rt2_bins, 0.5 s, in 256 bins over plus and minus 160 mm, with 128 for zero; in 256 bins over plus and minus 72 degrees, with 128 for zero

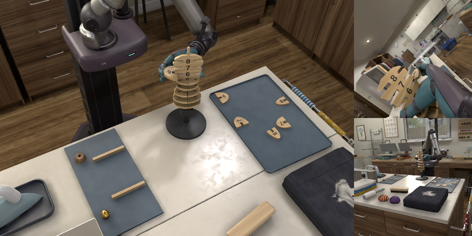R 497 118 1132, 91 -41 -2, -40 -91 10, 96, tips 15 -13 121, 21 115 118, 4 107 121, -12 112 119, -28 109 99. Base. Camera 1256 -359 1950, -56 34 -75, 50 86 1

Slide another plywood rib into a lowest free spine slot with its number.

0 128 130 128 128 128 128 5 128 124 127 128 129 128 128 128 129 128 126 129 128 127 129 128 128 128
